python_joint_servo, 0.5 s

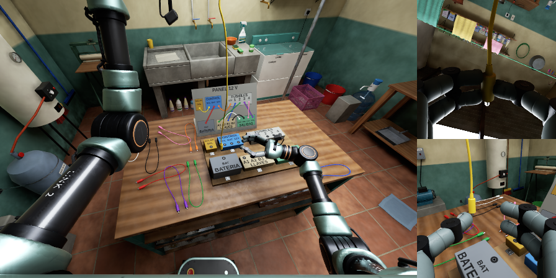R joints 12 21 84 107 -74 7, 555 -156 246, 31 95 -4, 95 -31 0, 31, tips 0 -24 145, 12 23 146, -12 23 146. L joints 75 -6 78 73 -89 -96, 601 -34 731, 17 -98 -8, 92 19 -34, 8, tips 0 14 129, 12 -11 130, -12 -11 130. Torso joints 836. Base. Head 0 48. Camera 134 -1 746, 67 0 -74, 0 -100 0
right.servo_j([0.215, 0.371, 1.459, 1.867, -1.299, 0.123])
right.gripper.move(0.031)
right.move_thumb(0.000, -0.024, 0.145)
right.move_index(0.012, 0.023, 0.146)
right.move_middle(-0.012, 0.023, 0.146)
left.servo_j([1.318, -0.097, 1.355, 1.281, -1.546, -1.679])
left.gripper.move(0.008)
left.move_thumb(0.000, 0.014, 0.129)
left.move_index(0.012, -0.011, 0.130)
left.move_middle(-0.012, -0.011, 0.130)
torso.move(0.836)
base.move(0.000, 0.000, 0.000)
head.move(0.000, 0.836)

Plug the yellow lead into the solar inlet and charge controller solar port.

right.move_thumb(0.000, -0.025, 0.145)
right.move_index(0.012, 0.024, 0.146)
right.move_middle(-0.012, 0.024, 0.146)
left.gripper.move(0.000)
left.move_thumb(0.000, 0.002, 0.123)
left.move_index(0.012, -0.001, 0.125)
left.move_middle(-0.012, 0.000, 0.123)
